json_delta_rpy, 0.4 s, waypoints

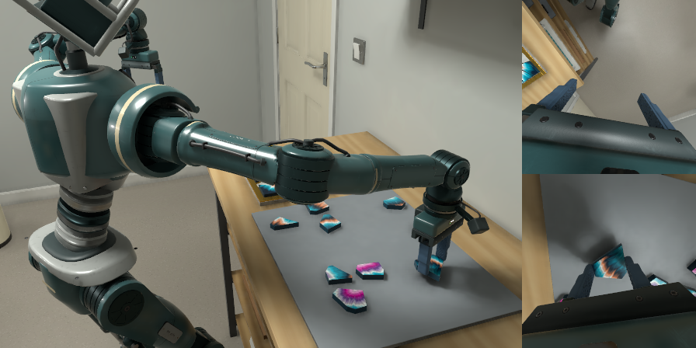R 343 -675 44, 0 -1 -100, -98 17 0, 55. L 354 254 258, 0 0 -100, -23 97 0, 110. Base. Camera -420 -891 619, 67 59 -45, 65 -76 -4

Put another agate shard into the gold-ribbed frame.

{"right": {"position": {"x": 16.6, "y": 85.6, "z": 23.0}, "rotation": {"roll": 0.3, "pitch": 0.2, "yaw": 25.5}, "grip": 0.47}, "left": {"position": {"x": 0.0, "y": 0.1, "z": 0.0}}, "base": {"forward": -0.1, "left": 0.0, "turn_left": 0.0}}
